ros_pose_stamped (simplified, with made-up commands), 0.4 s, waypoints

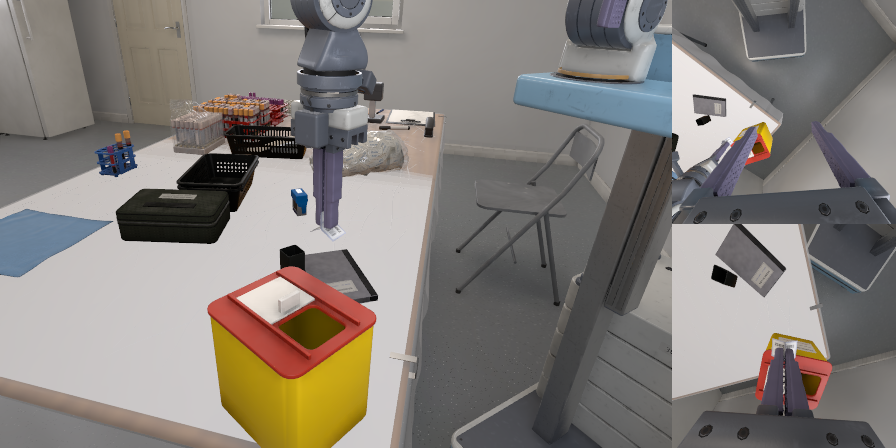R 762 -198 229, -1 -1 -100, -39 92 0, 2. L 608 43 464, 0 0 -100, 0 100 0, 80. Camera 1004 221 457, -47 -77 -44, -86 51 3
right_pose: {position: {x: 0.7617, y: -0.1983, z: 0.2288}, orientation: {x: 0.198, y: -0.980, z: 0.003, w: 0.004}}
right_gripper: {position: 0.0017}
left_pose: {position: {x: 0.6078, y: 0.0433, z: 0.4637}, orientation: {x: 0.000, y: 1.000, z: 0.000, w: 0.000}}
left_gripper: {position: 0.0800}

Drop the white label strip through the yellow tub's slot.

right_pose: {position: {x: 0.8228, y: -0.1109, z: 0.2173}, orientation: {x: 0.136, y: -0.991, z: 0.002, w: 0.003}}
right_gripper: {position: 0.0023}
left_pose: {position: {x: 0.6077, y: 0.0433, z: 0.4638}, orientation: {x: 0.000, y: 1.000, z: 0.000, w: 0.000}}
